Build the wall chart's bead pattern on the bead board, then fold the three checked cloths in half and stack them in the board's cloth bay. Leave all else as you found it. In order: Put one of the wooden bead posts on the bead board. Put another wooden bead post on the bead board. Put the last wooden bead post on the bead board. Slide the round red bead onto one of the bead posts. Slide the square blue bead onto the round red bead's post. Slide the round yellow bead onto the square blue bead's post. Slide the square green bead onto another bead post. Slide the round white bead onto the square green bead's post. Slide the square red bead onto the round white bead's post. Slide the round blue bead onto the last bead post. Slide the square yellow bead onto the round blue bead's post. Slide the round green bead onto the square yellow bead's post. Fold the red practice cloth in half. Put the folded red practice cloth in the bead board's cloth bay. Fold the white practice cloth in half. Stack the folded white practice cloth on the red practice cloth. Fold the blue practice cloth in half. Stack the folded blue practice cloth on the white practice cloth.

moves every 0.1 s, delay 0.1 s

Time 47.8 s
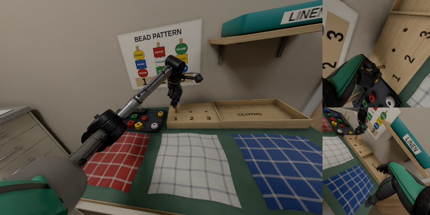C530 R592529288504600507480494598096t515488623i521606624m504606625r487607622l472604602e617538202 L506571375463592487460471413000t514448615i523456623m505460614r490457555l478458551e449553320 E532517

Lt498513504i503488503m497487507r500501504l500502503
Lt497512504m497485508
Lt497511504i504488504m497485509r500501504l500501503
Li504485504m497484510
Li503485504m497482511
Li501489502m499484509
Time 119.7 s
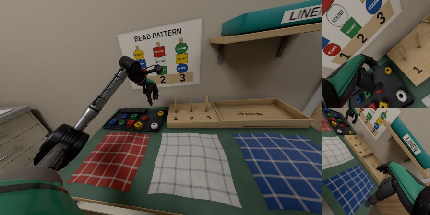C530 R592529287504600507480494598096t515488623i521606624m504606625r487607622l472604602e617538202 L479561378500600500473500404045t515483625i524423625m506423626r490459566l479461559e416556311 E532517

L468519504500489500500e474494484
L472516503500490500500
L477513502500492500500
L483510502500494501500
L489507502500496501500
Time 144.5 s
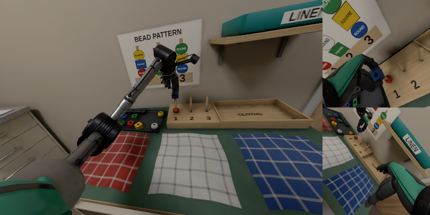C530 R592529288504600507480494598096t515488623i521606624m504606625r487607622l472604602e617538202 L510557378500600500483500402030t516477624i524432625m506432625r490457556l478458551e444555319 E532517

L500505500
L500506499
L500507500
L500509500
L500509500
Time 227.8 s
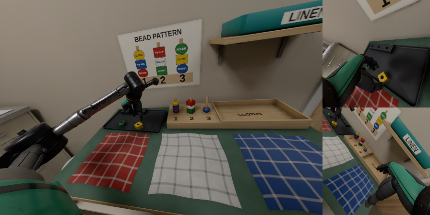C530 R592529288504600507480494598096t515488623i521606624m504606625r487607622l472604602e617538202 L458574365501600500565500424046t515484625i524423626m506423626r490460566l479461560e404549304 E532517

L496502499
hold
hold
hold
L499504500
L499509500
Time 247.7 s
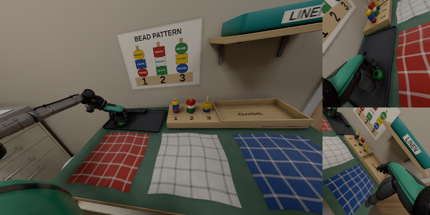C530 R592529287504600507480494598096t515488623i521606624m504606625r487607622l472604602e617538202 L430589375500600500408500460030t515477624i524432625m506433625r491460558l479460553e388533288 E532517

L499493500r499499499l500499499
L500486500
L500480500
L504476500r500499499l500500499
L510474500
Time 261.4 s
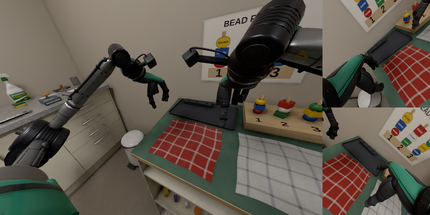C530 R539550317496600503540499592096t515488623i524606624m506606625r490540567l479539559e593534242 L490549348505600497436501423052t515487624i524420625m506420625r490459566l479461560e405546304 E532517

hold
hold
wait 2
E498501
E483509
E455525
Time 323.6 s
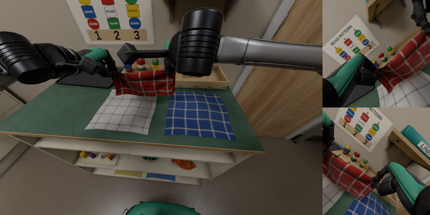C547 R508543335498589545496455589000t512545619i522541622m506558622r490543556l478542551e596520277 L457548340510589544479545413000t520454621i516440626m504457620r490457556l478458551e380546255 E506531

R530499514503500499500 L530498513503500500500
R530499515503500500500 L529498513503500500500
R530498515503500500500 L529499514503500500500
R530498514502500500500 L530499514
R529498514502500500500 L530499514503499499500
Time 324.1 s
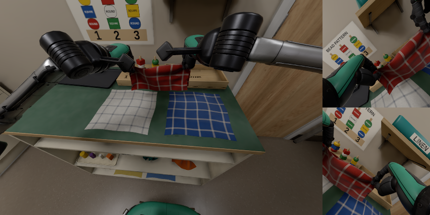C547 R525543343498587550496450587000t512545619i522541622m506558622r490543556l478542551e607523268 L474547348510587548479550416000t520454621i516440626m504457620r490457556l478458551e394556272 E506531

R529498514503500500500 L529498514503499499500e526504521
R529498514503500500500 L529498513503500500500
R530498514503500500500 L529498513503500500500
R530498514503500500500 L530499514
R530498514503500500500 L530499514503500499500
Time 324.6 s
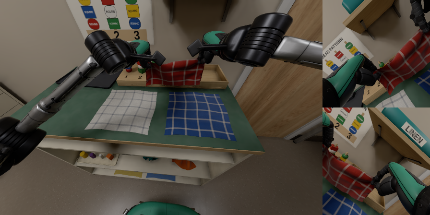C547 R540542351499585553496447585000t512545619i522541622m506558622r490543556l478542551e615525260 L489546355510585552480553418000t520453621i516440626m504457620r490457556l478458551e408559283 E506531

R529499515503500500500 L529499514503500500500
R528499515 L528498514503500500500
R528498515502500499500 L527498515503500499500
R526498517503500499500 L525499517503500499500
R524499519503500500500 L523500518503500500500e521495509
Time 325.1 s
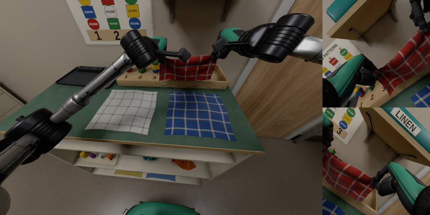C547 R555541359499583556495444582000t512545619i522541622m506558622r490543556l478542551e619527254 L504546363511582555481557420000t520453621i516440626m504457620r490457556l478458551e422559290 E506531

R520499522503500500500 L520499521503499500500e520493509
R518499523 L518499523
R514500526502500500500 L514499526502500499500
R512500528 L512500527
R510500529 L509500529502500500500
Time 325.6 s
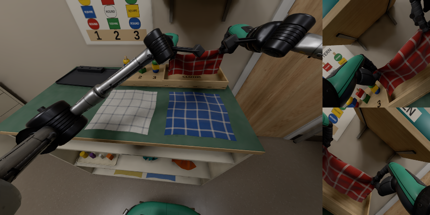C547 R565541370499580559495441580000t512545619i522541622m506558622r490543556l478542551e618528255 L514546374511581558481559422000t520453621i516440626m504457620r490457556l478458551e433557294 E506531

R508499530502500500500 L508500531502500500500
R507500531e487497517 L506501531
R506503531502500500500 L506502531502500499500
R506505530 L505506530
R505509529 L504508529
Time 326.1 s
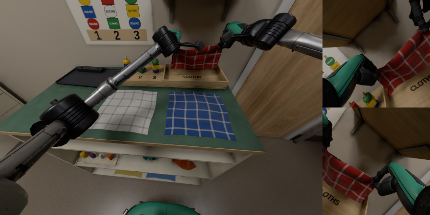C547 R569542386499579561495439579000t512545619i522541622m506558622r490543556l478542551e612527263 L518546390511579560481561423000t520453621i516440626m504457620r490457556l478458551e442553296 E506531

R504512528 L503512528
R502515526 L502513526
R501514522 L501513523
R501511518 L500511518
R501508512 L500508513
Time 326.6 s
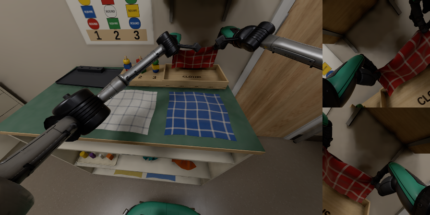C547 R571548400499579561495439579000t512545619i522541622m506558622r490543556l478542551e604529272 L520552404511579560481561423000t520453621i516440626m504457620r490457556l478458551e452550297 E506531

R501506508 L500505509
R501503504 L500502505
hold
R500499500
hold
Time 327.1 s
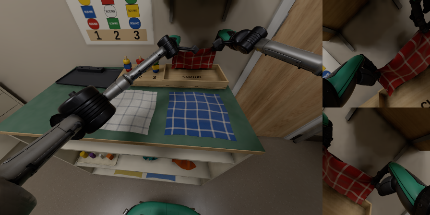C547 R572551404499579561495439579000t512545619i522541622m506558622r490543556l478542551e600530274 L521555408511579561482562423000t520453621i516440626m504457620r490457556l478458551e455548297 E506531

hold
hold
hold
R501499499
hold
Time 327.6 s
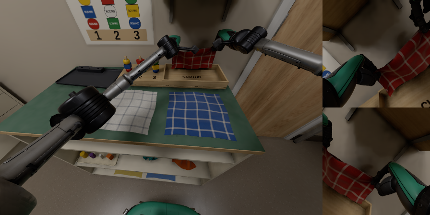C547 R572551404499579562495438579000t512545619i522541622m506558622r490543556l478542551e600530274 L520555408511579561482562423000t520453621i516440626m504457620r490457556l478458551e455548297 E506531

hold
hold
hold
hold
hold
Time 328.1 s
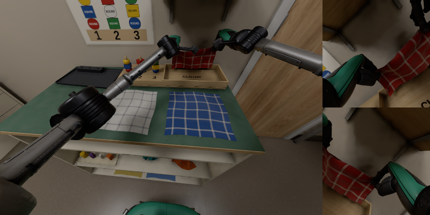C547 R572551404499579562495438579000t512545619i522541622m506558622r490543556l478542551e600530274 L520555408511579561482562423000t521453621i516440626m504457620r490457556l478458551e455548297 E506531

hold
hold
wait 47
R500501500 L500501500
R499503500 L500503500499500500500
R499506499499500500500 L500506499e498498501
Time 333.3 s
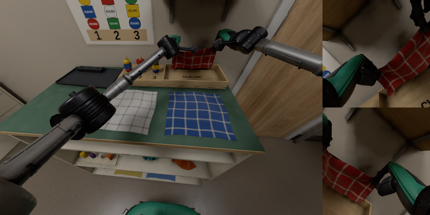C547 R572551404499579562495439579000t512545619i522541622m506558622r490543556l478542551e600530274 L520555408511579561482562423000t521453621i516440626m504457620r490457556l478458551e455548297 E506531

R499508498498500500500 L500507498498500500500e497499501
R500510495497500500500 L499508495498500500500e496503500
R500511492497500500500 L500509492497500501500
R500509488497500500500 L499508490497500501500
R498509486497500500500 L499507488497500500500
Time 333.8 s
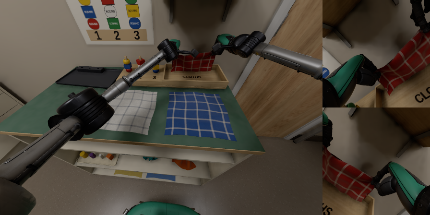C547 R572556401499581558495442581000t512545619i522541622m506558622r490543556l478542551e601531274 L521560406511581558481559421000t521453621i516440626m504457620r490457556l478458551e454549297 E506531

R498508486497500500500 L498507487496500500500
R498509487497500500500 L499507487496500500500
R499510488496500500500 L499507488497500500500
R499512488496500501500 L499509489497500500500
R499511488497500501500 L499509490497500501500
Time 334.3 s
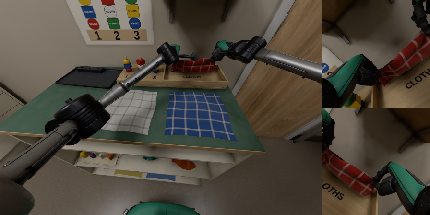C547 R571561395499584554495446584000t512545619i522541622m506558622r490543556l478542551e605532270 L520564400511584553481554418000t521453621i516440626m504457620r490457556l478458551e450553296 E506531

R499511488497499500500 L499509490496500501500
R499510488496499500500 L499510489496500500500
R499511488496500500500 L499509489496500500500
R498511488497500500500 L499509489497500500500
R499512488497500500500 L499509490497500500500
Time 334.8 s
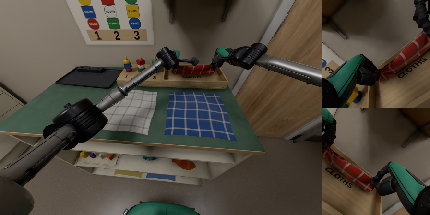C547 R570567388498587549495451587000t512545619i522541622m506558622r490543556l478542551e609534267 L519569394510587548481549415000t521453621i516440626m504457620r490457556l478458551e447557295 E506531

R500511488496500501500 L499511490497500500500
R499512489496500501500 L499510491497500501500
R499512490497500500500 L499511491496500501500
R499512490497500500500 L500510492496500500500
R499511492497500500500 L500509493497500500500
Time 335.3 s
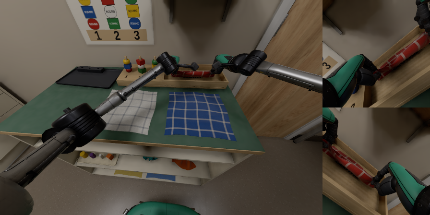C547 R570573383498590544495456590000t512545619i522541622m506558622r490543556l478542551e611535264 L519575389509590543480544412000t521453621i516440626m504457620r490457556l478458551e445560294 E506531

R499509493 L499508494498500500500
R500507496498500500500 L499506496
R500505497 L499504498499500500500
L500502499
hold
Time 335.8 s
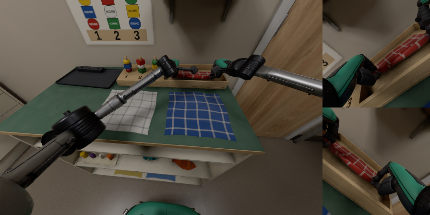C547 R570578380498591541496459591000t512545619i522541622m506558622r490543556l478542551e612536263 L519578387510591540481541411000t521453621i516440626m504457620r490457556l478458551e444562293 E506531

hold
hold
hold
L500499500
L500498500
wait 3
R500499500t506514493i497493496m500495497 Lt498480489i504521492m501502498r500500501
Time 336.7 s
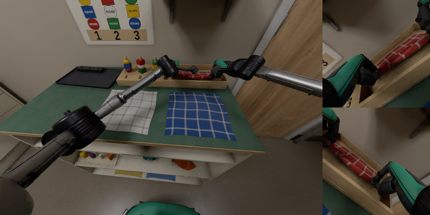C547 R570578380498591541496459591000t512545619i522541622m506558622r490543556l478542551e612536263 L519578387509591540481541411000t521453621i516440626m504457620r490457556l478458551e444562293 E506531

Rt504500500i501506501m500503500r500498504l501498503 L500499500t496497497i506508496m501491502r500502503l501502503
R500498500t503482505i503524504m501512503r500497508l501498506 L500498500499500500500t494518502i506493499m501477505r500503506l501502506
R500497500499500500500t503475505i502529503m501514503r500498506l501498507 L500497500t492526503i503487499m501473505r500502508l501502507
R500496500i501522503m501512503l500499505 L500496499t492529504i502485500m500473505l500501505
R500496500499500500500i499512500m500505501r500500502l500499503 L500497499499500500500t497516501i501491500m500487501r500500504l500501503
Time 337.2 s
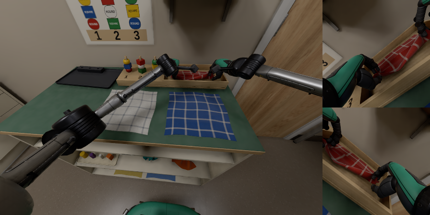C547 R570577380498592540496460591026t515527624i525565626m506570625r490540563l479540557e612536263 L519577387509591539481540411024t516471624i523431625m506433625r490460563l479460557e445561293 E506531

R500496500499500500500r500500502 L500497500t499505500i501498500m500497500
R500496501499500500500t500499500r500500502 L500497500498500500500
R500497501499500500500r500500502 Lt501499500i500501500
R500497500499500501500i500501500 L500496500
Ri500501500
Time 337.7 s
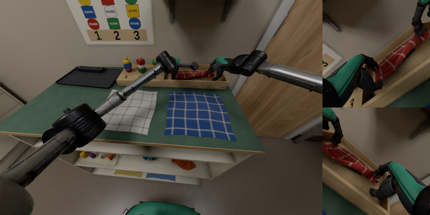C547 R570575380497592539496461592038t515520624i524572626m506573625r490540566l478539559e611534264 L519576387510592537481538410039t515481624i524427625m506426625r490460566l478461559e445560294 E506531

R500497500499500500500 Lt500499500
Ri500501499 L500499499
hold
Ri500501500
hold
Rt508491500
Rt512478501
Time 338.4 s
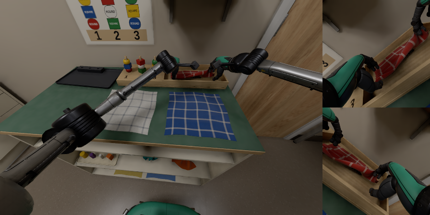C547 R570575381497593537496462593038t515520624i524573625m506573625r490540566l478539559e611534264 L519575387510592537481539410038t515480624i524427625m506426625r490460566l478461559e445560294 E506531

Rt512480501
Rt512484499
Rt511482496
Rt509477494
Rt507475492
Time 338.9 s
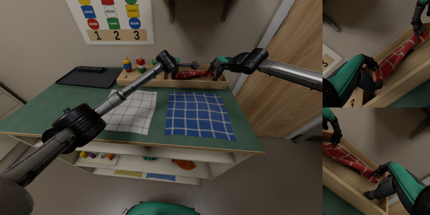C547 R570575381497593538496462593057t529501626i524573625m506573625r490540566l478539559e611534264 L519576387510592537481538410038t515480624i524427625m506426625r490460566l478461559e445560294 E506531

Rt507477491
R499500497t509485493
Rt511494495
Rt512499497
Rt513503497
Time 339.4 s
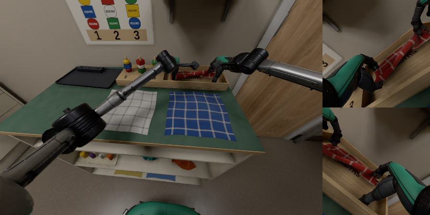C547 R570575381497593538496462593075t538483620i524573625m506573625r490540566l478539559e611534264 L519576387510592537481538410038t515480624i524427625m506426625r490460566l478461559e445560294 E506531

Rt510506498
Rt507510499
Rt503510501
Rt504507501
Rt504500500
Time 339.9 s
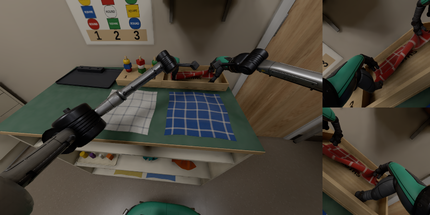C547 R570575380497593537496462593063t551496619i524573625m506573625r490540566l478539559e611534264 L519575387510592537481539410038t515480624i524427625m506426625r490460566l478461559e445560294 E506531

Rt509496497
Rt504497498
Rt483515504
Rt483517506
Rt484517504
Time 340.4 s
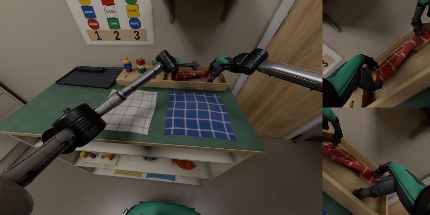C547 R570575380497593537496462593060t554498620i524573625m506573625r490540566l478539559e611534264 L519575387510592537481539410038t515480624i524427625m506426625r490460566l478461559e445560294 E506531

Rt485510502
Rt484507501
Rt483504501
Rt484503500
hold
